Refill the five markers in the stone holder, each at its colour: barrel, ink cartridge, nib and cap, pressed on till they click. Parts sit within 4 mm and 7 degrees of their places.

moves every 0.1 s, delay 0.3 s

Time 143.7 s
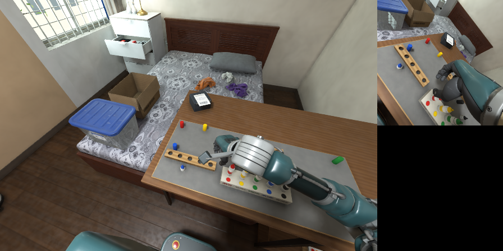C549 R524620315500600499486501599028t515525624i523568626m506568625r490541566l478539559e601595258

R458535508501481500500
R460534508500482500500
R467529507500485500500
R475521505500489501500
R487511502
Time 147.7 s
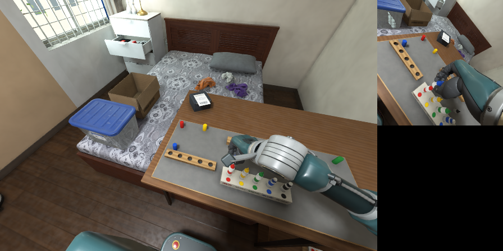C549 R541615310499600499492501600008t515534624i524556626m506559625r490542557l478541551e613585243

R541511489500513499500
R542517489500512499500
R541521489500512500500
R534520491500510500500
R524516493500508499500
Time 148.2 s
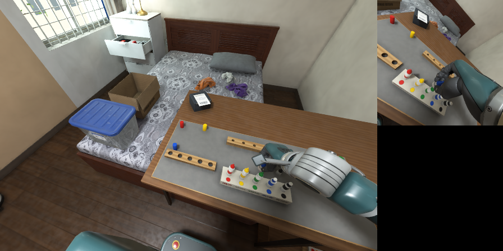C549 R565618304499600499522501598008t515534624i524556626m506559625r490542556l478542551e619577222

R511508497
R502502499
hold
hold
R498506500t503518494i498490497m499490496r500501500
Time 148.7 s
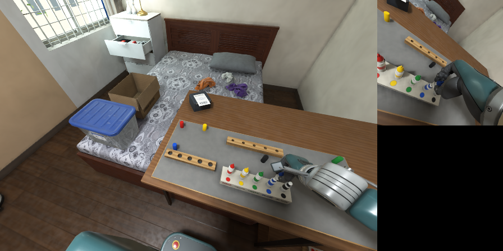C549 R581627300500600499537501593008t515534624i524556626m506559625r490542556l478542551e620570210

R498512501t503520493i497489496m499490495
R498513501
R498511500
R498511500
R499512499
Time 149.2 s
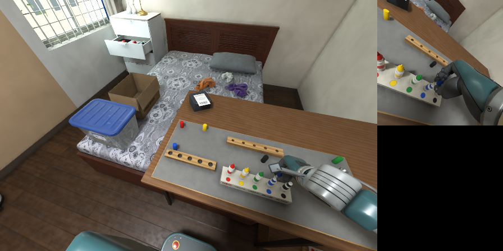C549 R581631301500600499537501593007t516534624i524556626m506558625r490543556l478542551e620572210

R499512499
R499512499
R498513499
R499516498t501521492m500492497
R499516497
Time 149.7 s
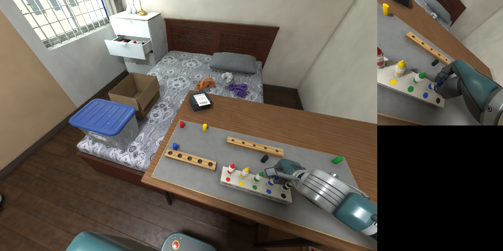C549 R581636301500600500537500593007t516534624i524555626m506558624r490543556l478542551e620574211

R499514497498501501500
R499508498
R499502498
R499496498
R498492498
